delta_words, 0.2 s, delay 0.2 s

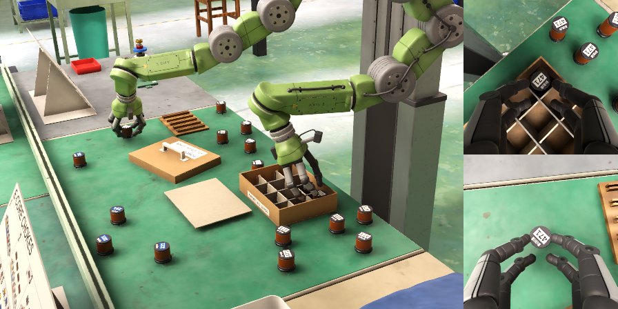R -374 739 1783, -15 90 41, 94 0 35, 30, tips 18 -23 147, 18 23 147, -18 16 145, -18 -16 145. L 165 724 1313, 41 90 -14, -33 0 -94, 35, tips 18 25 147, 18 -26 147, -18 -24 146, -18 25 146. Base. Camera 779, -2 43 90, 100 5 0

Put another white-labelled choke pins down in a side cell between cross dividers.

R right 33 up 57 near 24 cw 3 close 16t500513496i500484495m500492497r500508497 L left 56 up 38 near 45 tipaway 1 ccw 7 tipleft 6 open 1t500501500i500500500m500499500r500500500 B500500500
